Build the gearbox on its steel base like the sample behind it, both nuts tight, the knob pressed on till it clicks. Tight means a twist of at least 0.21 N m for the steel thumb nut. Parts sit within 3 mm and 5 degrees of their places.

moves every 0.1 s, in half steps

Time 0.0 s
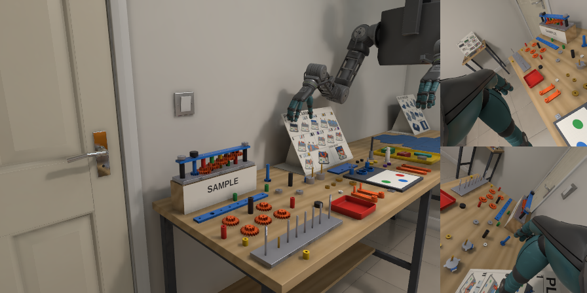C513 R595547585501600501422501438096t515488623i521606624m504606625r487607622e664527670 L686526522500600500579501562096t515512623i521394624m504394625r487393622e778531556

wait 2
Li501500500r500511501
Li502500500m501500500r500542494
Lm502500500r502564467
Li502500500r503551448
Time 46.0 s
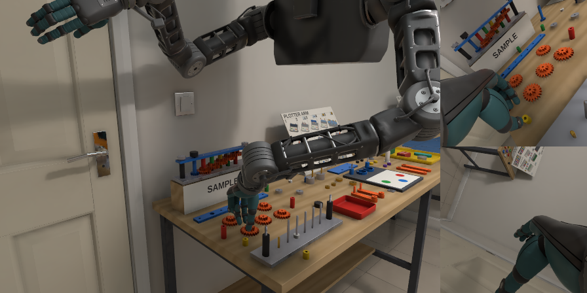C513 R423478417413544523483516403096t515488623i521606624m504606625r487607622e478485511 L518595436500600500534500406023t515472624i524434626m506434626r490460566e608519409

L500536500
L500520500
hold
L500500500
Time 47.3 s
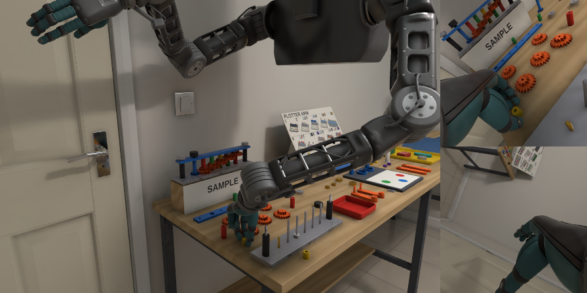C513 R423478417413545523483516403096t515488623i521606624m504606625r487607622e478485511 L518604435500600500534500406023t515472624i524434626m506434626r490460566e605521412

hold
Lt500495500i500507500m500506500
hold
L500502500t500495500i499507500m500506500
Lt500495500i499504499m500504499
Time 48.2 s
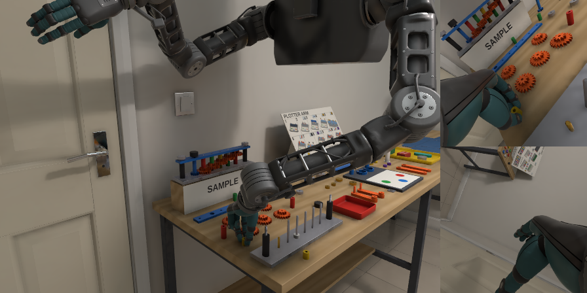C513 R423478417413545523483516403096t515488623i521606624m504606625r487607622e478485511 L518605435500600500534500406008t515466624i523443625m507442625r490460564e605521413

L500498500r500500497
Lr500500497
hold
Lr500500497
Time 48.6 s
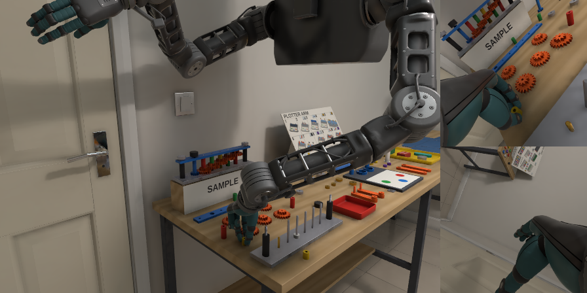C513 R423478417413545523483516403096t515488623i521606624m504606625r487607622e478485511 L518604435500600500534500406008t515466624i524444625m507442625r490460561e605521412

hold
L500490500
L500480500r500499499
L504464499
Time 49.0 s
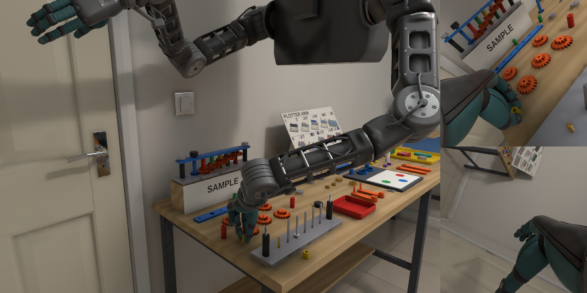C513 R423478417413545523483516403096t515488623i521606624m504606625r487607622e478485511 L518602435500600500534500406008t515466624i524444625m507442625r490459558e606521412

L509450502
L526438505t500494498r500499499
L543434509
L566444512
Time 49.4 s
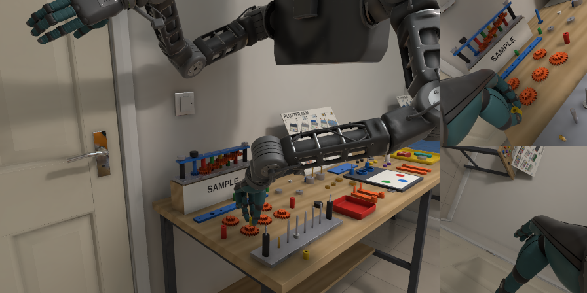C513 R423478417413545523483516403096t515488623i521606624m504606625r487607622e478485511 L525589437500600499534500406008t515465624i524444625m507442625r490458557e614519406

L582460517
L593472520
L595478520e585470477
L594482518
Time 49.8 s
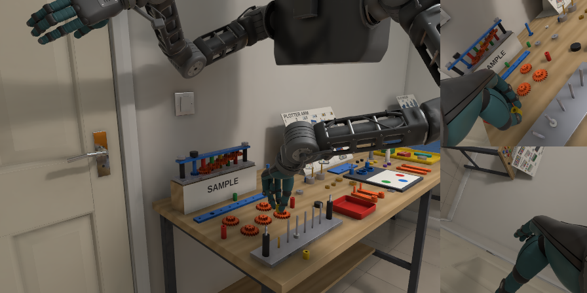C513 R423478417413545523483516403096t515488623i521606624m504606625r487607622e478485511 L544583441500600499534500406008t515465624i524444625m507442625r490458557e632514402

L588484517
L578492517
L563502515
L541514509
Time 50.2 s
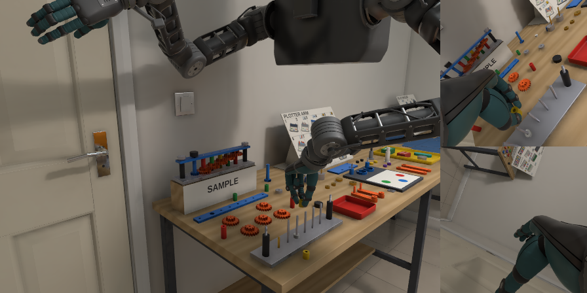C513 R423478417413545523483516403096t515488623i521606624m504606625r487607622e478485511 L559582444500600500534500406008t515465624i524444625m507442625r490458557e645507399

L522518505
L509514502
hold
hold
hold
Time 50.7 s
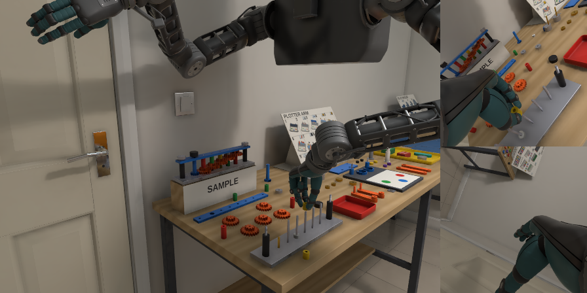C513 R423478417413545523483516403096t515488623i521606624m504606625r487607622e478485511 L561584445500600500534500406008t515465624i524444625m507442625r490458557e647507400

L500504498
L500510500
L500512500
L500512500
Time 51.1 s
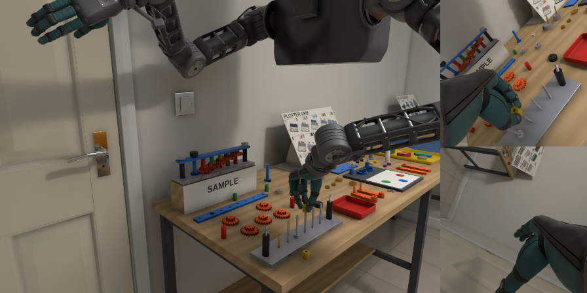C513 R423478417413545523483516403096t515488623i521606624m504606625r487607622e478485511 L561586445500600500534500406008t515465624i524444625m507442625r490458557e647507400

L502512498
L500510500
L500506500
hold
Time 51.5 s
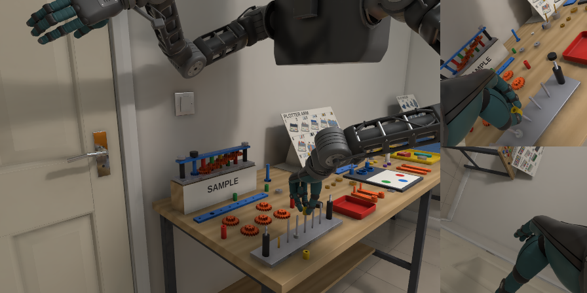C513 R423478417413545523483516403096t515488623i521606624m504606625r487607622e478485511 L561588445500600500534500406008t515465624i524444625m507442625r490458557e647508401

hold
hold
L500516500
L500532500
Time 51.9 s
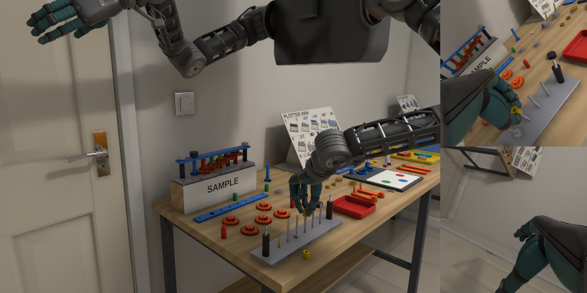C513 R423478417413545523483516403096t515488623i521606624m504606625r487607622e478485511 L561590445500600500534500406008t515465624i524444625m507442625r490458557e647508401

L500542500
L500542500
L500542500
L500538500
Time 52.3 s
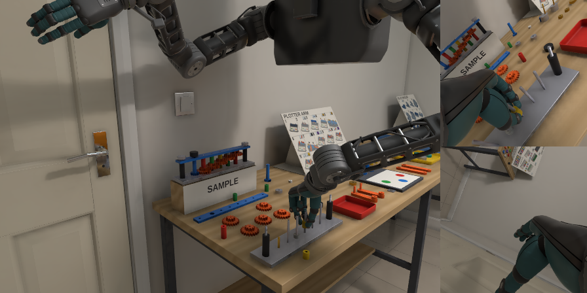C513 R423478417413545523483516403096t515488623i521606624m504606625r487607622e478485511 L561599445500600500534500406008t515465624i524443625m507442625r490458557e645512404

L500528500
L500516500t502494499r500499500
hold
hold
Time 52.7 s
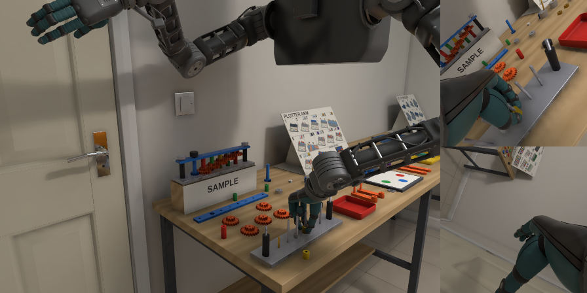C513 R423478417413545523483516403096t515488623i521606624m504606625r487607622e478485511 L561602445500600500534500406008t516465624i524443625m507442625r490457557e644513405

hold
Lt500496498
Lt500499500i500501500m500501500
Lt500501500i500499500m500499500
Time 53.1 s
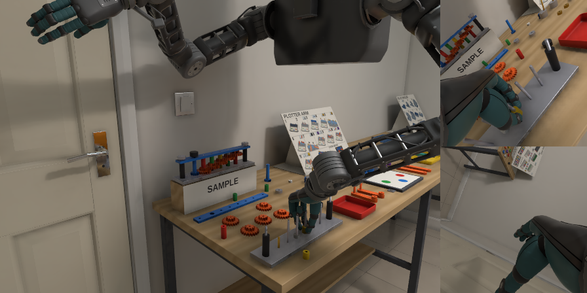C513 R423478417413545523483516403096t515488623i521606624m504606625r487607622e478485511 L561602445500600500534500406009t516466624i524443625m507442625r490457557e644513405

Lt500503500i500497500m500496500
Lt500504500i500496500m500496500
Lt500503500
Lt500501500i500496500m500498500r500501503
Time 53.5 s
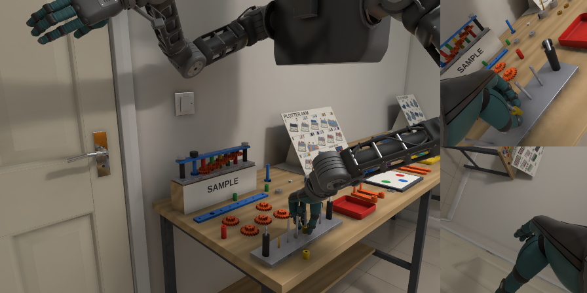C513 R423478417413545523483516403096t515488623i521606624m504606625r487607622e478485511 L561602445500600500534500406016t515470624i524439625m507438625r490457557e644513405

Lr500501505
Lr500502506
L500498500r500501505
L500494500r500501504
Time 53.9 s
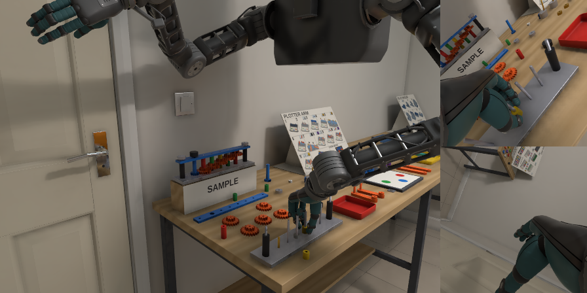C513 R423478417413545523483516403096t515488623i521606624m504606625r487607622e478485511 L561601445500600500534500406018t516469624i524437625m507437625r490459564e644513405

L500484500
L500472500
L500456500
L498440502t499503500i500497500m500497500
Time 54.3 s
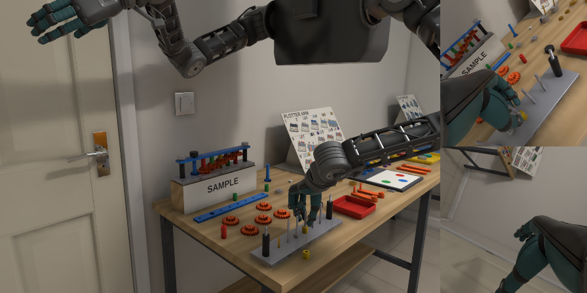C513 R423478417413545523483516403096t515488623i521606624m504606625r487607622e478485511 L561594445500600500534500406018t516469624i524437625m507437625r490460566e645511403

L500424508
L501418522
L503442551t500501500
L504476581
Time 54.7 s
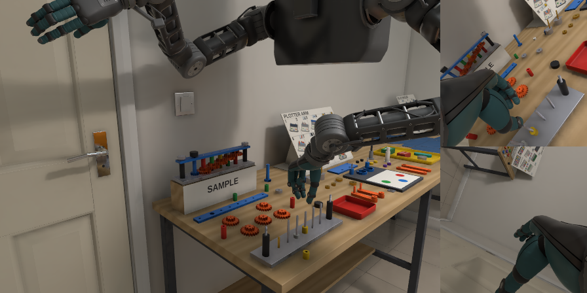C513 R423478417413545523483516403096t515488623i521606624m504606625r487607622e478485511 L562581452500600500534500406023t515472624i524434625m507434625r490460566e648507400

L504502600
L506516601
L506522599
L506524599
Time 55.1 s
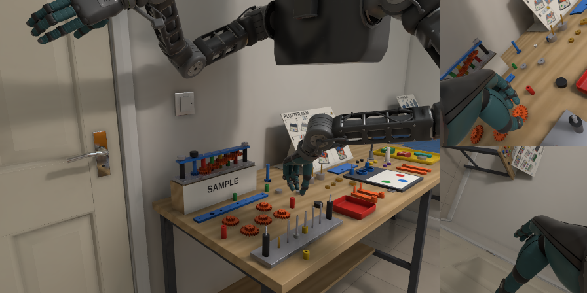C513 R423478417413545523483516403096t515488623i521606624m504606625r487607622e478485511 L562584473500600500534500406023t515472624i524434625m507434625r490460566e646515408

L505526595
L507528588
L506530574
L504534554
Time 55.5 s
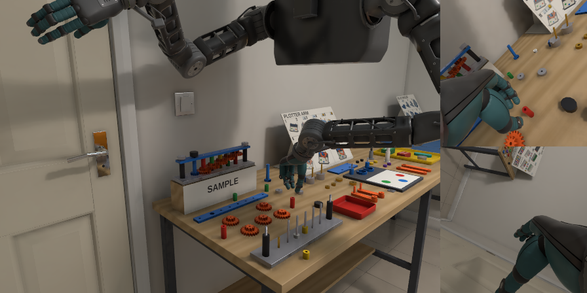C513 R423478417413545523483516403096t515488623i521606624m504606625r487607622e478485511 L564590490500600500534500406023t515472624i524434625m507434625r490460566e643523419

L503534530
L501528514
L500516502
L500506500
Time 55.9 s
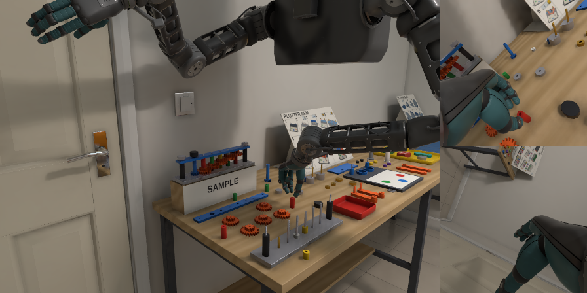C513 R423478417413545523483516403096t515488623i521606624m504606625r487607622e478485511 L564595493500600500534500406024t515472624i524434625m507434625r490460566e642525423

hold
hold
L500516498
L500530498
L498532500
